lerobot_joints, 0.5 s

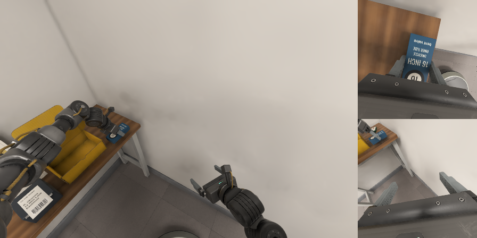R joints -15 20 -32 135 3 -59 9, 382 -109 129, 70 38 -60, 48 -88 0, 110. L joints 54 30 -48 42 -60 -23 47, 678 358 36, 31 -18 -93, -51 -86 0, 57. Torso joints 861. Base. Head 0 47. Camera 131 0 736, 68 0 -73, 0 -100 0
{"right_j1.pos": -15.2, "right_j2.pos": 20.0, "right_j3.pos": -32.3, "right_j4.pos": 135.2, "right_j5.pos": 2.7, "right_j6.pos": -59.2, "right_j7.pos": 8.6, "right_grip.pos": 100, "left_j1.pos": 54.3, "left_j2.pos": 29.7, "left_j3.pos": -47.8, "left_j4.pos": 42.2, "left_j5.pos": -60.1, "left_j6.pos": -22.9, "left_j7.pos": 47.3, "left_grip.pos": 52, "t1.pos": 860.8, "forward.pos": 0.0, "left.pos": 0.0, "turn_left.pos": 0.0, "pan.pos": 0.0, "tilt.pos": 46.9}

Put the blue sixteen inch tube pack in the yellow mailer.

{"right_j1.pos": -15.3, "right_j2.pos": 20.0, "right_j3.pos": -32.3, "right_j4.pos": 135.2, "right_j5.pos": 2.8, "right_j6.pos": -59.2, "right_j7.pos": 8.5, "right_grip.pos": 100, "left_j1.pos": 54.8, "left_j2.pos": 31.1, "left_j3.pos": -46.7, "left_j4.pos": 46.1, "left_j5.pos": -63.2, "left_j6.pos": -24.5, "left_j7.pos": 50.3, "left_grip.pos": 50, "t1.pos": 860.9, "forward.pos": 0.0, "left.pos": 0.0, "turn_left.pos": 0.0, "pan.pos": 0.0, "tilt.pos": 46.9}
